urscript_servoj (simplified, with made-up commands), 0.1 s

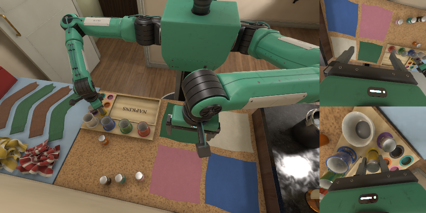R joints 99 93 -116 123 80 -76 72, 387 -487 70, 0 0 -100, -66 -76 0, 36. L joints 112 16 -91 85 -69 97 -110, 578 3 375, 0 0 -100, 0 -100 0, 110. Torso joints 623. Base. Camera 762 -43 817, -51 -12 -85, -18 98 -3
right: servoj([1.7313, 1.6304, -2.0283, 2.1409, 1.3964, -1.3247, 1.2490])
right: rq_move(173)
left: servoj([1.9596, 0.2832, -1.5806, 1.4816, -1.2070, 1.6994, -1.9208])
left: rq_move(0)
set_torso([0.623])
set_base([0.000, 0.000, 0.0000])

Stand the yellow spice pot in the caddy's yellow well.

right: servoj([1.7251, 1.6283, -2.0314, 2.1327, 1.3976, -1.3183, 1.2430])
right: rq_move(180)
set_base([0.000, 0.000, 0.0001])
